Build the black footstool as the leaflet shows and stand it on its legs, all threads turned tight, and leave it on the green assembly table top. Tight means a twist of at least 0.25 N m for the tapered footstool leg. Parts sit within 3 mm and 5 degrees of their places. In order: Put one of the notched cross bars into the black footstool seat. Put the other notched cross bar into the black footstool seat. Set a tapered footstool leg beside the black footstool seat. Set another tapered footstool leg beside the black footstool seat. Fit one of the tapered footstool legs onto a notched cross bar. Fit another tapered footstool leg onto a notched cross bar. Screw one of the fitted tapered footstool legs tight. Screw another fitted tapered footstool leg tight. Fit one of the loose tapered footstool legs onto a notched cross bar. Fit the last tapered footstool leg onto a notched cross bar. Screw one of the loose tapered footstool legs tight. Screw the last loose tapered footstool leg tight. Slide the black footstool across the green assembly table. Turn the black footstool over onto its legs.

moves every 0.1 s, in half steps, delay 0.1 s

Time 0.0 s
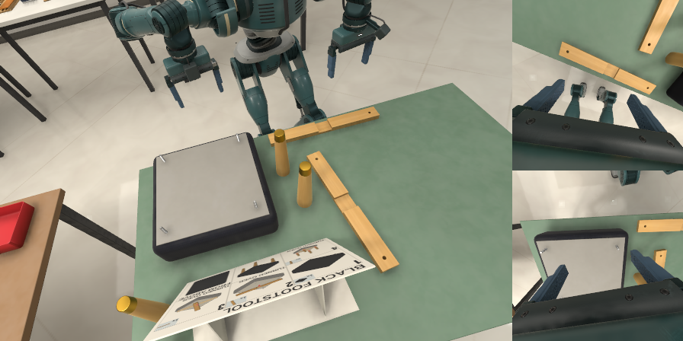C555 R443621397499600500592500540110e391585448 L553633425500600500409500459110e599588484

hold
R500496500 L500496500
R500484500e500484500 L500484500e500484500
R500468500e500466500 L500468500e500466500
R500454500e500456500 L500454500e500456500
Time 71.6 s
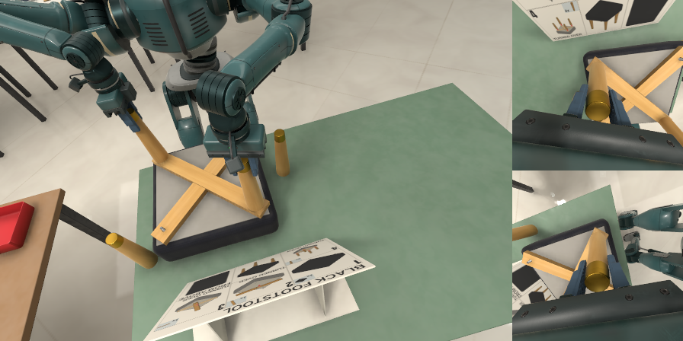C555 R398622378500600499489501599034e329540393 L477622329500600500401500513034e508576397

hold
R500508500501500501515 L504510496499500501515
hold
hold
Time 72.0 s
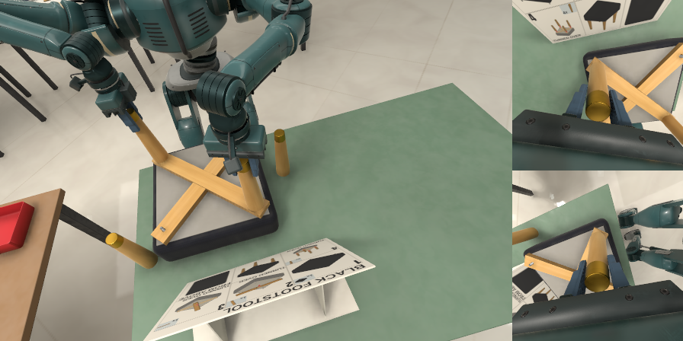C555 R398622378500600499490501600034e329540393 L478623329500600500401500514040e509577397

hold
hold
hold
R500500500500476500500 L501500499500476500500
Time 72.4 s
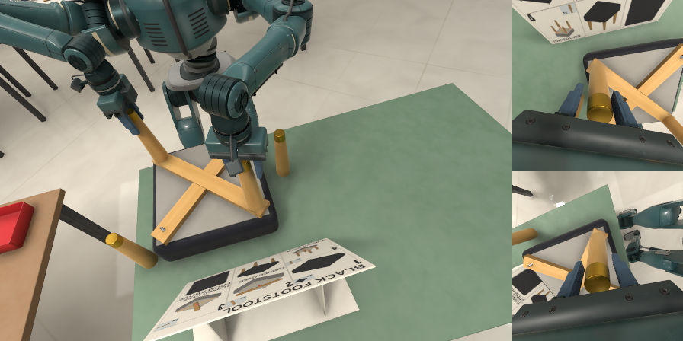C555 R398623378500600500490500600049e330540393 L478624329500600500401500514049e509577397

R500500500500432500500 L500500500501432499500
R500500500500402500500e491518495 L500500500501402499500
R500500500500392500500 L500500500500392500500
R500500500499392499500 L500500500500390500500
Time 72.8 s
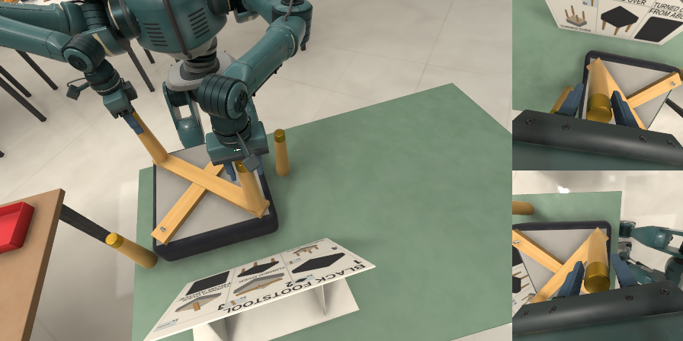C555 R398623378500600500449500586049e328543392 L478624329500600500404500471049e509577397

R500500500497392500500e491518495 L500500500501390501500
R500502500499390501500 L500502500501390501500
R500502500499390501500 L500502500500392500500
R500500500500392500500e493514496 L500500500500392500500
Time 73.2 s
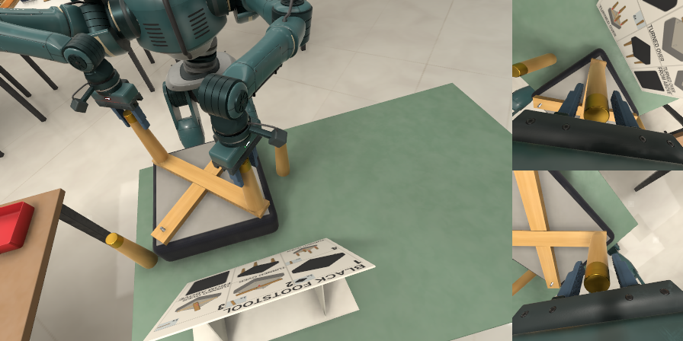C555 R398623378500600500402500520049e327547390 L478624329500600500457500410049e509577397

R499500501500392500500 L500500500500392500500
R500500500500390500500 L501500501501390499500
R500500500500390500500e496514496 L500502500503390500500
R499500499499392501500 L499500499500390500500
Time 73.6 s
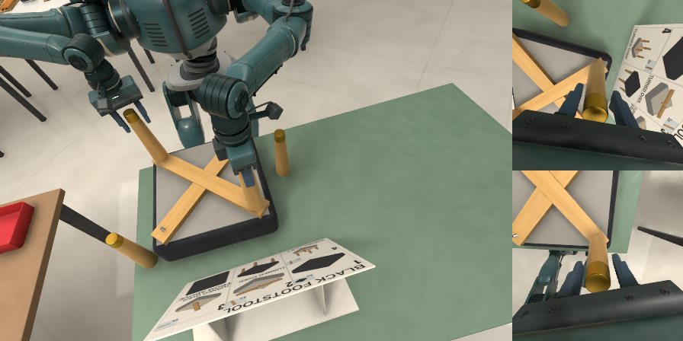C555 R398623378500600500419500442049e325551389 L478624329500600500537500407049e509577397

R500500500497390500500 L500500500500390500500
R500500500500390500500e496514496 L500500500500392500500
R500500500500392500500 L500502500500392500500
R500502500500392500500 L500500500500390500500
